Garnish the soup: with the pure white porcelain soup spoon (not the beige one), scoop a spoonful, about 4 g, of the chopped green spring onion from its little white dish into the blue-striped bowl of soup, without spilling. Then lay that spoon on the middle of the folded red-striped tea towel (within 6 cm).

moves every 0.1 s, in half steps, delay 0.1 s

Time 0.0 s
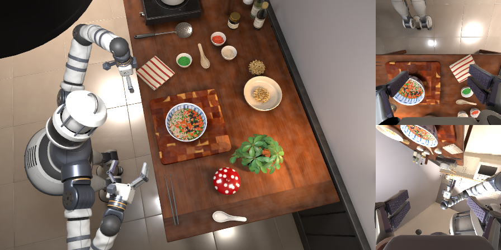C570 R449763307521514597405526517120e405793205 L440775403500600500479500598120e394749440

hold
R505502498498500499500
R511506494495502496460
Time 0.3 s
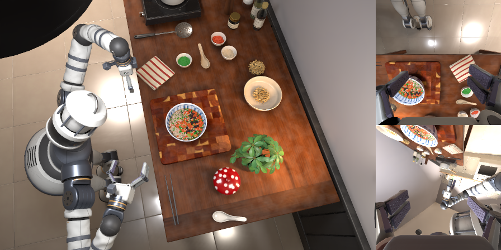C570 R449763307521514597405526517120e406793205 L440775403500600500479500598120e394749440

R526514490490502489460
R540522482482504481460
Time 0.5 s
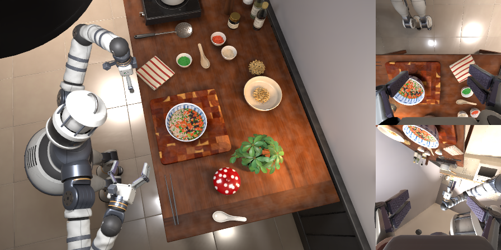C570 R451764306522515596406528517112e406793205 L440775403500600500479500598120e394749440

R553528477477506477460
R559530473474506474463
